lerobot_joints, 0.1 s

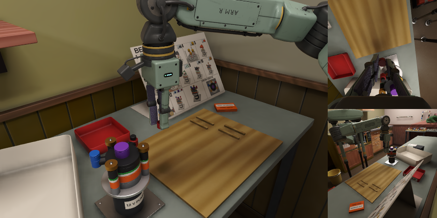R joints 31 108 -75 107 -68 99 -14, 624 199 969, 0 -1 -100, -100 -8 0, 18. Torso joints 610. Base. Camera 200 349 1237, 83 -31 -47, -36 -93 -2
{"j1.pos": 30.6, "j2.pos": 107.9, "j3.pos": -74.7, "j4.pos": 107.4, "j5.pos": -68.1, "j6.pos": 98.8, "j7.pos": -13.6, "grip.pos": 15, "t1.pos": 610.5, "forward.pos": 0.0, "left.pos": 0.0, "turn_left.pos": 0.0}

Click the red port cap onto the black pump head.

{"j1.pos": 23.1, "j2.pos": 109.3, "j3.pos": -75.6, "j4.pos": 102.9, "j5.pos": -67.8, "j6.pos": 99.0, "j7.pos": -14.2, "grip.pos": 9, "t1.pos": 610.5, "forward.pos": 0.0, "left.pos": 0.0, "turn_left.pos": 0.0}
